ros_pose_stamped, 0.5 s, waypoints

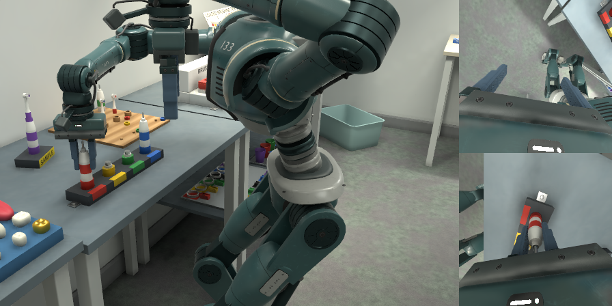R 458 48 887, 0 0 -100, 100 3 0, 26. L 233 345 1138, 0 0 -100, 0 -100 0, 110. Base. Camera 199 1117 1381, -7 -91 -40, -100 8 1
right_pose: {position: {x: 0.4584, y: 0.0484, z: 0.8874}, orientation: {x: 0.698, y: 0.716, z: 0.000, w: 0.002}}
right_gripper: {position: 0.0256}
left_pose: {position: {x: 0.2332, y: 0.3453, z: 1.1383}, orientation: {x: -1.000, y: 0.000, z: 0.000, w: 0.000}}
left_gripper: {position: 0.1100}
base: {forward: 0.0000, left: 0.0000, turn_left: 0.000}

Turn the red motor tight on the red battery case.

right_pose: {position: {x: 0.4584, y: 0.0485, z: 0.8863}, orientation: {x: 0.980, y: 0.198, z: 0.002, w: 0.001}}
right_gripper: {position: 0.0197}
left_pose: {position: {x: 0.2334, y: 0.3452, z: 1.1379}, orientation: {x: -1.000, y: 0.000, z: 0.000, w: 0.000}}
base: {forward: -0.0001, left: -0.0001, turn_left: 0.000}
